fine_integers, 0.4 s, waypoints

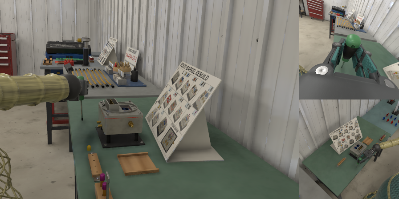R 495 159 155, -28 93 -22, 96 29 -1, 31. Base. Camera 1010 -857 413, -21 94 -26, 97 24 6
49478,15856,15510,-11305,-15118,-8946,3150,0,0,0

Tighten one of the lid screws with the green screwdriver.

49579,15512,15025,-13188,-17619,-7431,0,4,1,-1
